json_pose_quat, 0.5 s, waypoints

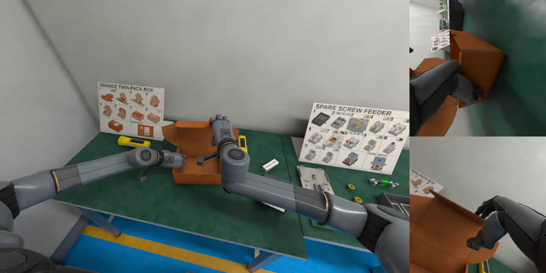R 587 51 1039, 63 26 -73, 73 10 67, 62, tips 17 7 124, 27 85 125, 6 87 125, -16 86 121. L 572 219 839, 66 9 -74, -5 100 7, 4, tips 17 -36 123, 24 -58 123, 6 -56 124, -13 -54 120. Base. Head 9 43. Camera 131 14 1442, 72 12 -68, 16 -99 0
{"right": {"position": [0.587, 0.051, 1.039], "rotation": [0.173, 0.589, 0.719, 0.325], "gripper": 0.062, "thumb": [0.017, 0.007, 0.124], "index": [0.027, 0.085, 0.125], "middle": [0.006, 0.087, 0.125], "ring": [-0.016, 0.086, 0.121]}, "left": {"position": [0.572, 0.219, 0.839], "rotation": [0.355, -0.010, 0.934, 0.043], "gripper": 0.004, "thumb": [0.017, -0.036, 0.123], "index": [0.024, -0.058, 0.123], "middle": [0.006, -0.056, 0.124], "ring": [-0.013, -0.054, 0.120]}, "base": [0.000, 0.000, 0.000], "head": [0.159, 0.750]}

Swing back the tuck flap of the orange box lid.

{"right": {"position": [0.600, -0.054, 1.003], "rotation": [-0.096, 0.589, 0.743, 0.303], "gripper": 0.059, "thumb": [0.017, 0.009, 0.124], "middle": [0.006, 0.085, 0.125], "ring": [-0.016, 0.085, 0.121]}, "left": {"position": [0.572, 0.219, 0.837], "rotation": [0.355, -0.009, 0.934, 0.043], "gripper": 0.000, "thumb": [0.020, -0.058, 0.115], "index": [0.024, -0.045, 0.117], "middle": [0.006, -0.049, 0.121], "ring": [-0.013, -0.053, 0.119]}, "head": [0.162, 0.749]}
